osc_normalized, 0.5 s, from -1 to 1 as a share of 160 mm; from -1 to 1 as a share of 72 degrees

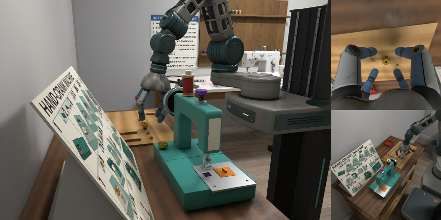R 465 -76 63, 17 -2 -99, 77 62 12, 70, tips 0 -44 157, 44 0 158, 0 45 157, -45 0 158. Base. Camera 657 812 324, -26 -93 -26, -96 27 0

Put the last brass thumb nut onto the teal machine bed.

[0.012, 0.003, -0.174, 0.000, 0.000, 0.000, 0.45, 0.000, 0.031, -0.015, -0.053, 0.000, -0.021, 0.000, -0.051, -0.015, 0.054, 0.000, -0.021, 0.000, 0.000, 0.000]
